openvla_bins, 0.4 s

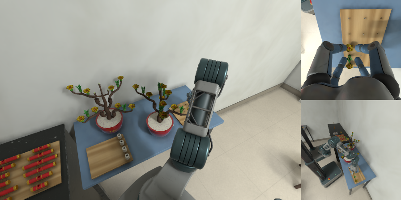R 303 40 954, 0 72 69, 31 -66 69, 41, tips 0 -30 158, 29 0 157, 0 30 157, -30 0 157. Base. Head -45 44. Camera 787, 0 -72 -69

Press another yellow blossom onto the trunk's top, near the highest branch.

133 138 135 127 126 127 64 128 128 128 128 128 128 128 128 128 128 128 128 128 128 128 128 128
